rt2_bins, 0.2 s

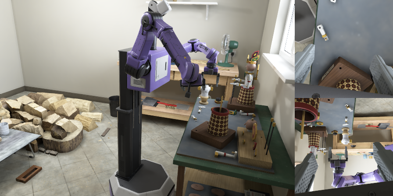R 415 -217 380, -10 80 -60, -96 -22 -14, 94. L 400 244 281, 2 -2 -100, 98 21 1, 94. Base. Camera 740 -1403 750, -42 84 -34, 89 46 3

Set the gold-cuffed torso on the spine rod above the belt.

0 128 128 128 128 128 128 0 116 169 128 128 128 68 0 128 128 128
